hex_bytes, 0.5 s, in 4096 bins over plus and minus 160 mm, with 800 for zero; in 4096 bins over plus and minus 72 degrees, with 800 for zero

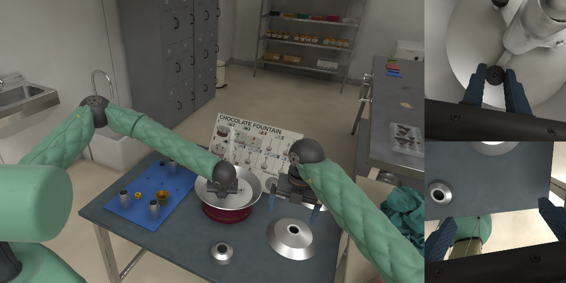R 252 612 578, 0 100 0, 93 0 -36, 110. L 60 764 819, 3 87 49, 100 0 -7, 24. Base. Camera 885, 2 54 84, 100 -3 0

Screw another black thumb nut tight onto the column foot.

8048018038008008000008147DE8487FD813800B05800800800
